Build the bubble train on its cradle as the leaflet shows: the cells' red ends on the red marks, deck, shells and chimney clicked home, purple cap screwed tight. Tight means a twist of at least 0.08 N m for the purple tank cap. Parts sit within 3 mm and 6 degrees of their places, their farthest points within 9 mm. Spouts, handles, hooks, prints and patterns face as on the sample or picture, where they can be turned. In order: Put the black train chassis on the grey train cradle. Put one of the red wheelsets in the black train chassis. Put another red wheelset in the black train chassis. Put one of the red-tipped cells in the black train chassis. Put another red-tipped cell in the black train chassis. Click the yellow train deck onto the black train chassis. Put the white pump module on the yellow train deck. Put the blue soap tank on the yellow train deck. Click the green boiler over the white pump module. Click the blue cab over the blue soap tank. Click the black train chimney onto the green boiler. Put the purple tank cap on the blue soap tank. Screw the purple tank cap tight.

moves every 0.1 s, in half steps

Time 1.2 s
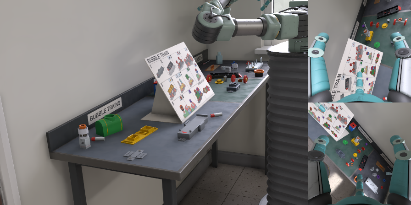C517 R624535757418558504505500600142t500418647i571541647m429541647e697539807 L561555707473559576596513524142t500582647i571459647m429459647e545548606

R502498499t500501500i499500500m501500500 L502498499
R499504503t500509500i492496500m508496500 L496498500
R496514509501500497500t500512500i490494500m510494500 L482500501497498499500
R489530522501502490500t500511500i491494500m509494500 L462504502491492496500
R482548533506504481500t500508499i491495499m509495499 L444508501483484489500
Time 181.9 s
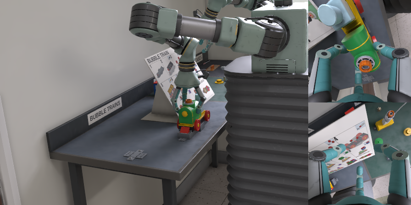C517 R546581717463589528593533518073t500455647i539523646m462523646e623539743 L523623607496600502589505454057t500542647i526479645m473479645e493533552

L501506498
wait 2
L501502498t500489498i498505499m502505499
Lt500495499i503502500m497502500
Lt500504500i513496502m488497502
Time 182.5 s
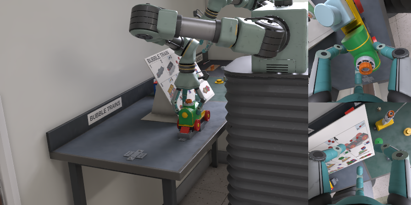C517 R547581717463589528593533518073t500455647i539523646m462523646e623539743 L523624607496600502589505454058t500543647i527478645m473479645e493534552

L501500498t500511500i519493502m482493502
L501496498t500512500i519493501m481493501
L501492498i512497500m488496500
L501484498t500503499i505500499m495499499
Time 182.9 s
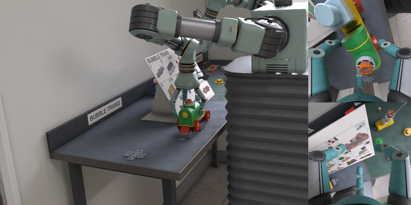C517 R546581717463589528593533518073t500455647i539523646m462523646e623539743 L523624607496600502589505454091t500554647i546472647m454472647e493534552

L501474498
L501460498t500499500
L501446498
L505438495499500498500
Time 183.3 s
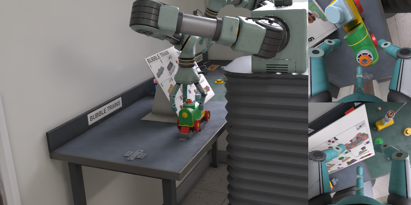C517 R546581717463589528593533518073t500455647i539523646m462523646e623539743 L523619607496600502589505454092t500554646i547473646m453472646e494530550

L508438490499500496500
L510450485497500495500
L510464483496500493500
hold
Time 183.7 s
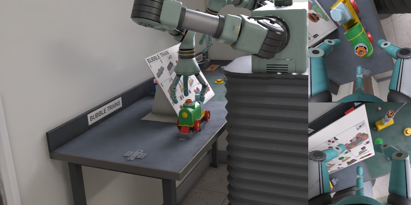C517 R547581717463589528593533518073t500455647i539523646m462523646e623539743 L524610605499600501589501454092t500554647i547473646m453472646e496525547

L504490493
hold
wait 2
Lt500492500i492504500m507505500
Lt500489500i489506500m510506500
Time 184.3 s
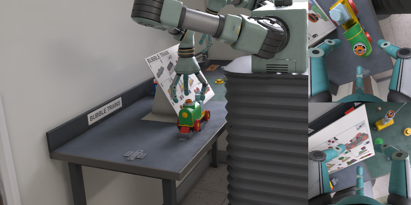C517 R546581717463589528593533518073t500455647i539523646m462523646e623539743 L525610605500600500589500454089t500552647i546474646m454473646e496524546

Lt500488500i489506500m510506500
Lt500488500i490506500m510506500
Lt500488500i490506500m510506500
Lt500488500i490506500m510506500
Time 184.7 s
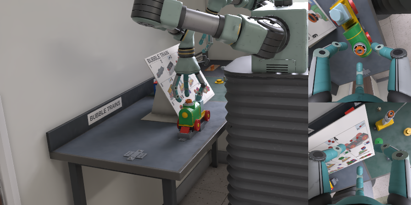C517 R546581717463589528593533518073t500455647i539523646m462523646e623539743 L525610605500600500589500454062t500538647i534480646m465480647e496524546

Lt500495500i490506500m510506500
Lt500495500i496502500m504502500
Lt500496500i496502500m504502500
Lt500495498i495502498m505503498
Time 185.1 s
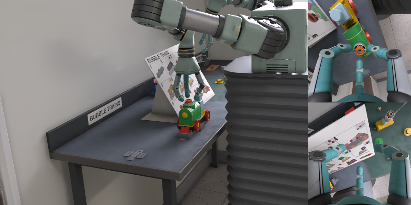C517 R546581717463589528593533518073t500455647i539523646m462523646e623539743 L525610605500600500589500454041t500528647i525486646m475485647e496524546

Lt500487495i484509493m517510493
Lt500497499i497502499m503502499
L501504498t500492498i491505497m509505497
L501514498t500507503i508496504m492496504
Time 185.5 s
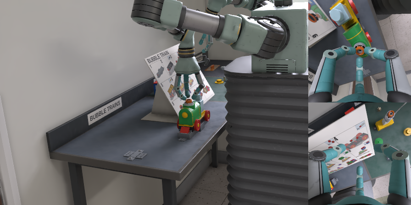C517 R546581717463589528593533518073t500455647i539523646m462523646e623539743 L525610605500600500589500454022t500520644i516491643m484491644e496524546

L503524497m493496503
L501532498
L501534498
L501532498
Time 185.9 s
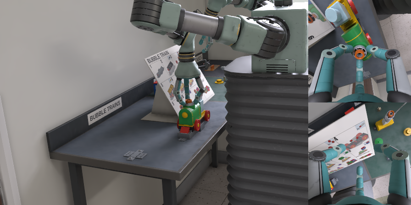C517 R546581717463589528593533518073t500455647i539523646m462523646e623539743 L525614605500600500589500454036t500526646i522488646m478487646e495528547

L501530498
L503534497
L501536498t500499500i499500500
Lt500494499i493504498m507504499
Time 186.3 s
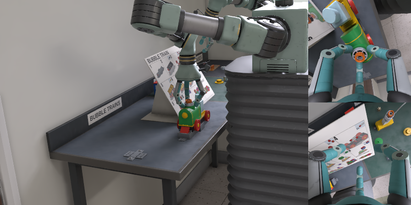C517 R547581717463589528593533518073t500455647i539523646m462523646e623539743 L525616605499600501589502454039t500528647i522487645m475486645e495529548

Lt500493498i494504499
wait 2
L502518493t500494499i496502500m506502500
L502506493t500498500i498501500m502501500
L502488493t500501500i501500500m499500500
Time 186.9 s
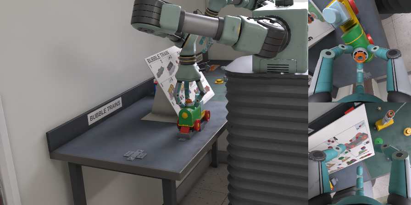C517 R547581717463589528593533518073t500455647i539523646m462523646e623539743 L525616605498600501589502454039t500529647i521488644m475487645e495529548

L502470493
L503458495
L503456495
L503468497t500501500i502499501m501499501
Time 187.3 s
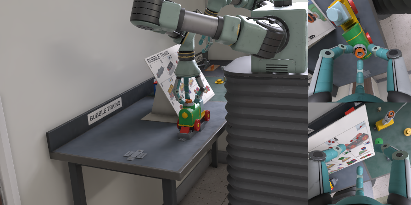C517 R546581717463589528593533518073t500455647i539523646m462523646e623539743 L525613605500600500589500454040t500530647i522488644m474487645e496526546

Li503498502m500499502
hold
Li502498501m500499501
Lm500499500
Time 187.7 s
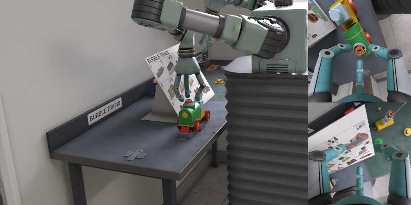C517 R546581717463589528593533518073t500455647i539523646m462523646e623539743 L525610605500600500589500454043t500531647i525486646m474486647e496525546

Lt500499500
R503496497t500496500i503502500m496502500 L501494498t500503499i504498500m496498500
R511490495500502500500t500492500i507504500m492504500 L499484496t500512499i511494500m489494500
R519482495498506501500t500492500 L495472495501498502500t500514500i513493500m487493500
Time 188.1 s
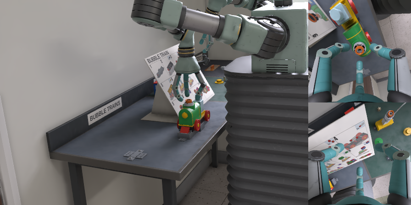C517 R547581717463589528593533517083t500450647i543525647m457525646e623539743 L525609605500600500589500454058t500538646i531482646m468482647e497524546

R535468493495514503500 L478460487502490506500
R547456489493524504500 L458452476505478511500m495497500
R557446489491530505500 L432450462510460520500
R558446486489532505500 L410454450516444529500e533478406
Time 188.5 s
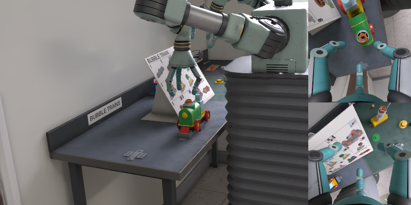C517 R554574716465589529593535504090t500447647i545527646m454526646e627537743 L517602601493600503594508467073t500545647i539478646m461478647e499521538

R551452488491526505500 L393462440521432534500
R539462490495518503500 L381470437527426538500
R525476493 L379478435531426537500
L381482437531428537500
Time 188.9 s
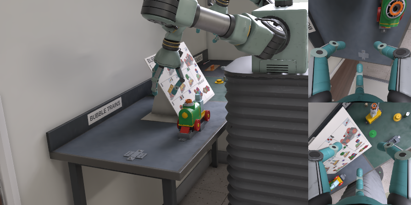C517 R560569715466589529593537494090t500447647i546527646m454526646e631534742 L498597592471595510596528507073t500545647i539478646m461478647e505521521

R506494498 L392488444529440532500
L406490451523456525500
L428494461514472515500
L447496471508486508500
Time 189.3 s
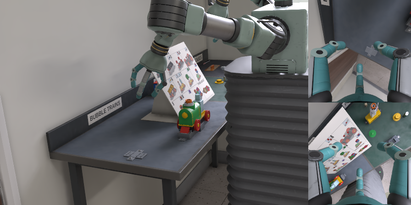C517 R560569715466589529593537494090t500447647i546527646m454526646e631534742 L484596585458590512587537532073t500545647i539478646m461478647e509527510

L468496482
hold
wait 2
L502498499
hold
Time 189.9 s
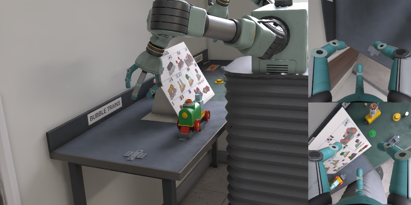C517 R560569715466589529593537494090t500447647i546527646m454526646e631534742 L480596583456589512586538535073t500545647i539478646m461478647e510528507

hold
hold
hold
L502498501
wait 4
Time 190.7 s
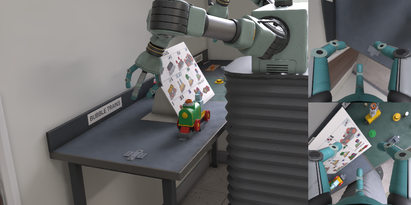C517 R560569715466589529593537494090t500447647i546527646m454526646e631534742 L480596583456589512586538535073t500545647i539478646m461478647e509528507

B498497506
B495490516
B492483528
B490476539
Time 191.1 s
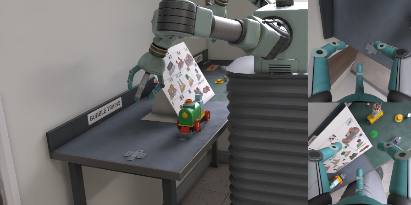C517 R558569714465589528593537498090t500447647i546527646m454526646e628534745 L483596579456589511584537539073t500545647i539478646m461478647e517528505

B487470549
B485464558
B483460565
B482456571
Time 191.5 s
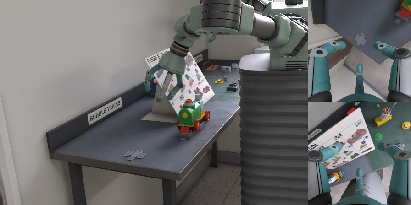C517 R552569715461589522592537514090t500447647i546527646m454526646e615534757 L501596569454589503576537552073t500545647i539478646m461478647e546528501

B482454576
B482452578
B481452579
B481452578
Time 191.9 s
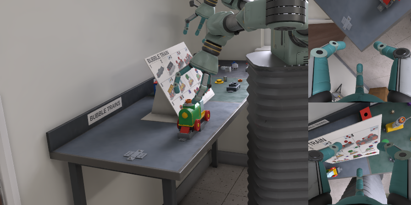C517 R543569712457589512586537535090t500447647i546527646m454526646e594534768 L527596559455589492562537569073t500545647i539478646m461478647e586528503

B481454575
B482457570
B484461564
B486466556
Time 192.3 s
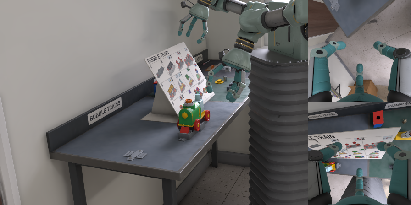C517 R535569709455589502577537552090t500447647i546527646m454526646e574534774 L552596556457589483546538580073t500545647i539478646m461478647e622528513

B488471547
B490478537
B493484526
B496492515
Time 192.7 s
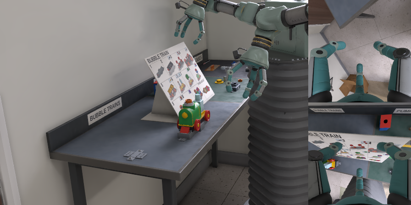C517 R531569706455589497570537561090t500447647i546527646m454526646e562534775 L566596556460589478537538585073t500545647i539478646m461478647e640528522

R503496495500500500500
R499498497 B504503492
B508507484
hold
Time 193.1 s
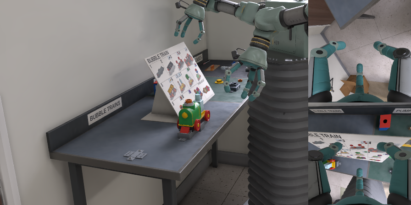C517 R531569707455589498572537559090t500447647i546527646m454526646e564534775 L562596556459589479539538584073t500545647i539478646m461478647e635528520

hold
B500499501
hold
hold
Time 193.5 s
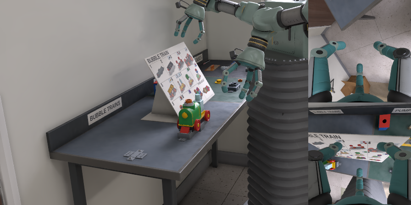C517 R531569707455589499572537558090t500447647i546527646m454526646e565534775 L561596556459589479539538584073t500545647i539478646m461478647e635528520

L499498502
hold
hold
hold
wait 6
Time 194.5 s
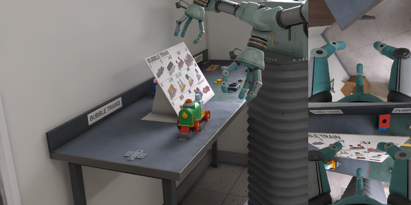C517 R531569707455589499572537558090t500447647i546527646m454526646e564534775 L561596556459589479539537584073t500545647i539478646m461478647e634528520

R488492505
R475486509498504499500
R451478520494514499500
R431472527489526499500
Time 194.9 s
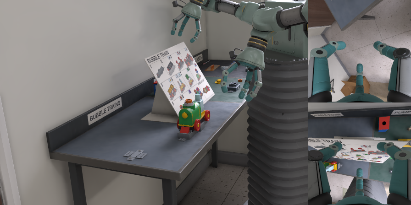C517 R526567709456590499575538555090t500447647i546527646m454526646e565534775 L561596556459589479539537584073t500545647i539478646m461478647e634528520

R414470543482546500500
R408472555475564500500
R411484571471578503500
R419498582469586508500
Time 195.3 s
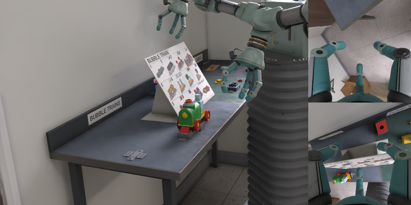C517 R512563717456590502588543522090t500447647i546527646m454526646e565535776 L561596556459589479539537584073t500545647i539478646m461478647e634528520

R433518589467590512500
R447538592468590515500
R463558591466590514500
R475574586465590511500
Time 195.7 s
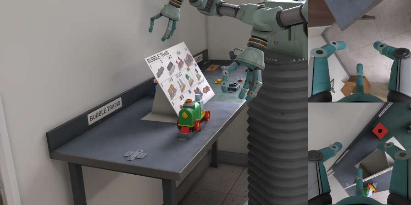C517 R504569731453588508583548471090t500447647i546527646m454526646e568541780 L561596556459589479539537584073t500545647i539478646m461478647e634528520

R485586576461590506500
R491596565459588501500
R494602554457588496500
R497606544456588488500
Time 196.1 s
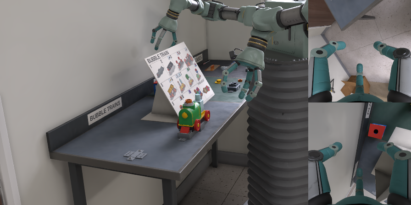C517 R502585741457590511557536426090t500447647i546527646m454526646e573549785 L561596556459589479539537584073t500545647i539478646m461478647e634528520

R500610534460586481500
R499612527462582478500
R500610521471568478500
R500606513479552480500
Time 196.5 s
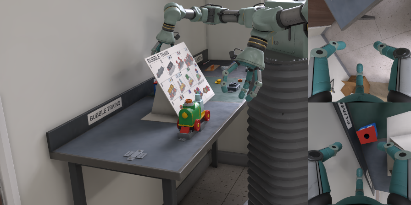C517 R502602745472596508523515404090t500447647i546527646m454526646e573555785 L561596556459589479539537584073t500545647i539478646m461478647e634528520

R501588507488534485500e485520490
R503566504
R502540501
R502518501498502499500
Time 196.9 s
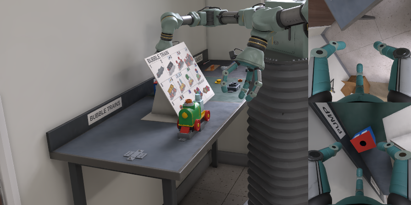C517 R502613746478597507513510401090t500447647i546527646m454526646e572557784 L561596556459589479539537584073t500545647i539478646m461478647e634528520

hold
hold
hold
R500500500497498489500
R498506499492498476500
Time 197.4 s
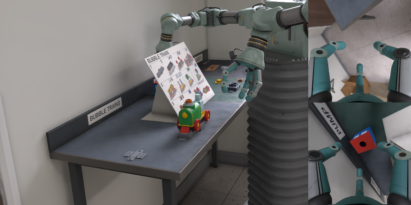C517 R502613746479598507512509401090t500447647i546527646m454526646e571558784 L561596556459589479539537584073t500545647i539478646m461478647e634528520

R497518496489496465500
R497532496488496462500
R499550497492496473500
R501562498495498484500
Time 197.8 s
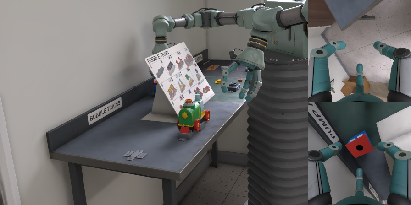C517 R502617746495600502514502401090t500447647i546527646m454526646e566559779 L561596556459589479539537584073t500545647i539478646m461478647e634528520

R503570499
R501570498
R501560498
R501548498
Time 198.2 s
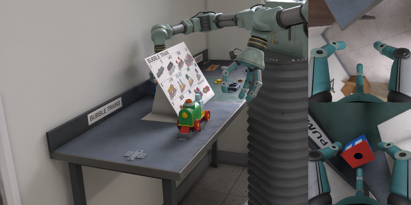C517 R502629746500600500514500401090t500447647i546527646m454526646e564563778 L561596556459589479539537584073t500545647i539478646m461478647e634528520

R503530499
hold
hold
R500498500
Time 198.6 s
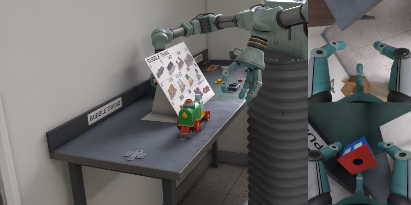C517 R502633746500600500514500401090t500447647i546527646m454526646e564565778 L561596556459589479539537584073t500545647i539478646m461478647e634528520

hold
hold
Rt500504500i496498500m504498500
R501498498t500512500i490494500m511494500
Rt500512500i490494500
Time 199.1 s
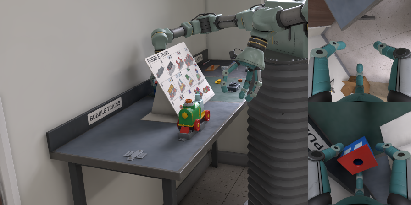C517 R502633746500600500514500401076t500454647i540523647m460523646e564565778 L561596556459589479539537584073t500545647i539478646m461478647e634528520

Rt500512500i490494500m510494500
Rt500501500i499499500m501499500
Rt500507498i491495498m509495498
R500496500t500504500i497498500m503498500
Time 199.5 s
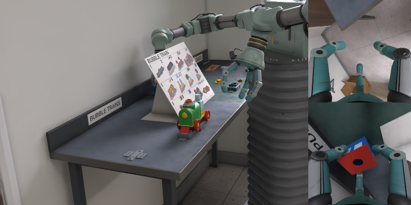C517 R502634746500600500514500401059t500462646i532519646m467519646e564565778 L561596556459589479539537584073t500545647i539478646m461478647e634528520

Ri496498500m504498500
Rt500504499i494496499m506496499
R501494498t500513496i483490494m518489494
R501484498t500521493i474485489m527484489
R501466498i474485488m527484488
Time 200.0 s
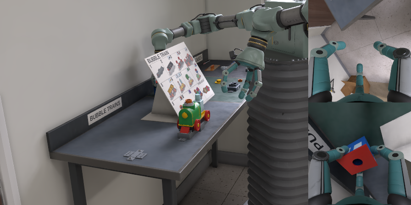C517 R502633746500600500514500401055t500464646i530517646m469518646e564565778 L561596556459589479539537584073t500545647i539478646m461478647e634528520

R501438498500496504500t500521493i475486489
R500410496502496510500
R499382488508492527500
R499360481513488545500
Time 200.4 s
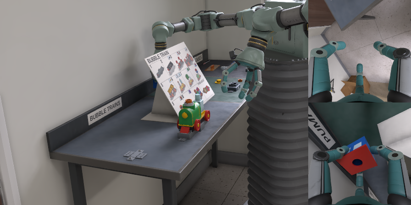C517 R502624746497600501515501401054t500464646i530517646m469518646e566561779 L561596556459589479539537584073t500545647i539478646m461478647e634528520

R497346467518480561500
R495340454521472568500
R490340436520466560500
R485344422519460546500e478456482
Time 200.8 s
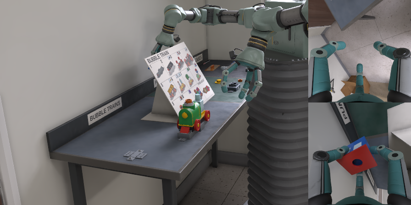C517 R500599739463592509524519405054t500464646i530517646m469518646e571555783 L561596556459589479539538584073t500545647i539478646m461478647e634528520

R480352404516456526500e448450457
R480362392513454514500e434440441
R480376379511454506500m525484489
R484388367510454503500
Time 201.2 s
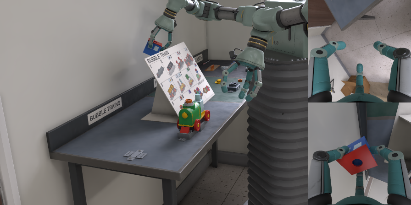C517 R496579726451587506540528413054t500464646i530517646m469518646e562547776 L561596556459589479539538584073t500545647i539478646m461478647e634528520

R489400357509452500500
R497414347508452502500
R507430341506452501500
R516444337506452501500
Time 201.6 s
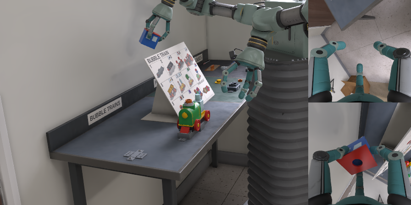C517 R494564701451587497561532428054t500464646i530517646m469518646e551538762 L561596556459589479539538584073t500545647i539478646m461478647e634528520

R530458335506452501500
R542472334505452503500
R554488336505452503500
R566504340505452503500
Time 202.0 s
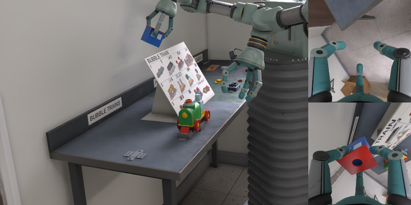C517 R499559675452587487577534446054t500464646i530517646m469518646e543533746 L561596556459589479539538584073t500545647i539478646m461478647e634528520

R578520347506450501500i476486490m525483488
R588532354504450500500
R594544364504452500500
R600556374506452497500
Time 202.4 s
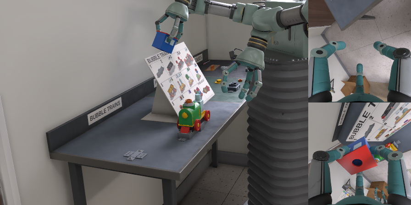C517 R511564651456587478588536468054t500464646i529517646m469518646e538533731 L561596556459589479539537584073t500545647i539478646m461478647e634528520

R602572384516454482500
R600584392528458465500
R592598406538466452500
R580608420541472447500
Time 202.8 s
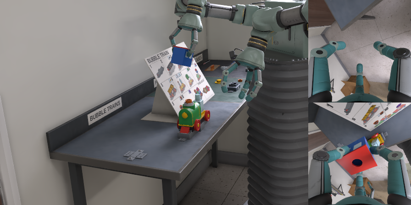C517 R526576633474595481597525492054t500464646i529517646m469518646e535537712 L561596556459589479539537584073t500545647i539478646m461478647e634528520

R562608442538480452500
R545602462530488464500
R528582481519494476500
R515562492
